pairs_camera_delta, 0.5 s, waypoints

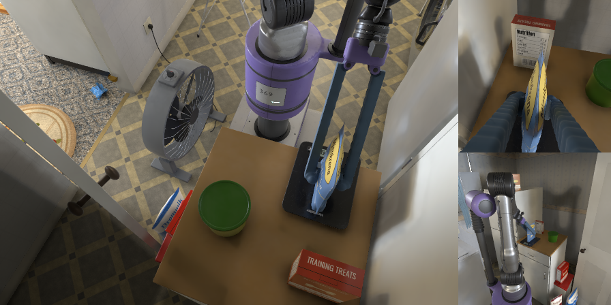R 234 54 772, -15 91 39, -96 -23 17, 41. Camera 1331, -5 -47 -88

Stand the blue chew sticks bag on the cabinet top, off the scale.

position x=-3 y=-7 z=-11 rotation rx=-0.1 ry=+0.0 rz=+0.0 grip=-3
